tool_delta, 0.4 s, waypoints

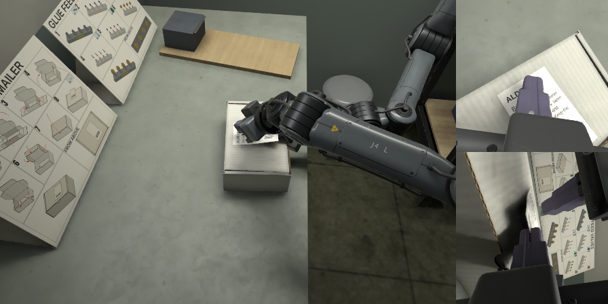R 124 695 630, -98 22 3, -22 -98 1, 0. L 30 680 629, -42 74 52, 69 -11 72, 0. Base. Camera 791, 0 78 63, 100 0 0

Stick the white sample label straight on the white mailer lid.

R500500500500500500499 L490505522500500500500 B500500500
